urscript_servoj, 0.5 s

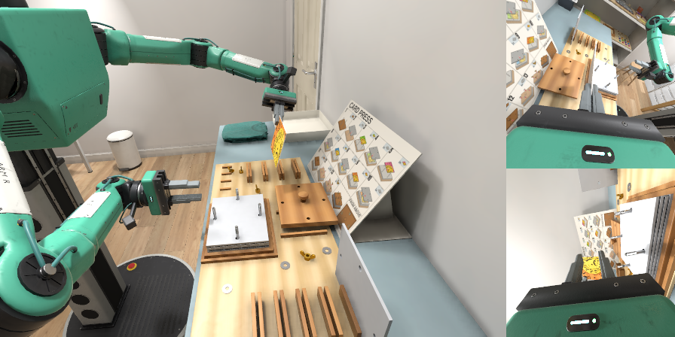R joints 44 46 -112 131 -58 -99 14, 427 -172 974, 100 0 -4, -4 0 -100, 30. L joints 77 36 -91 72 -35 60 -69, 676 90 1044, -14 -86 -49, -96 0 27, 1. Torso joints 739. Base. Camera 575 -731 1360, 0 86 -51, 100 -5 -7
servoj([0.7757, 0.8015, -1.9569, 2.2876, -1.0081, -1.7331, 0.2465]) # right
rq_move(186) # right
servoj([1.3450, 0.6269, -1.5874, 1.2499, -0.6058, 1.0550, -1.1978]) # left
rq_move(253) # left
set_torso([0.739])
set_base([0.000, 0.000, 0.0000])

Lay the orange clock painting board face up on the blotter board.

servoj([0.8086, 0.8095, -1.9359, 2.3261, -1.0088, -1.7371, 0.2062]) # right
servoj([1.3137, 0.3862, -1.6386, 1.0202, -0.3805, 1.2823, -0.7732]) # left
rq_move(255) # left
